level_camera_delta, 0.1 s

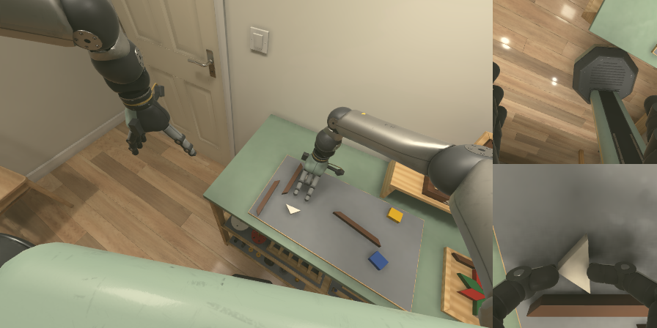R 258 707 428, -1 100 1, -48 0 -88, 23, tips 0 -23 129, 23 101 130, 0 18 130, -23 98 133. L -219 410 342, 0 100 0, 99 0 -17, 126, tips 0 76 145, 23 -74 147, 0 -74 147, -23 -74 147. Base. Camera 731, 0 82 58, 100 0 0

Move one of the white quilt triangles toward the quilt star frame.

R501496499500500500485t500504498i500494505m500495498r500496503 L500500500 B500500500
